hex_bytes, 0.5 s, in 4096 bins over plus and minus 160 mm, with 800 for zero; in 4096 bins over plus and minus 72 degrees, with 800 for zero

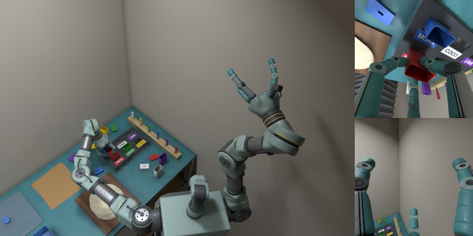R 261 552 654, -36 -18 92, 80 44 40, 142, tips 0 -82 147, 71 41 147, -71 41 147. L -316 1396 891, 30 95 -4, -29 13 95, 27, tips 0 22 147, 17 -10 146, -19 -11 147. Base. Camera 1533, 5 76 64, 100 -7 0

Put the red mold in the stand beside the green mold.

8038037FB80080080000080080080080080080080080080076B7A397F748943808EB2800800800800800800800800800800800800
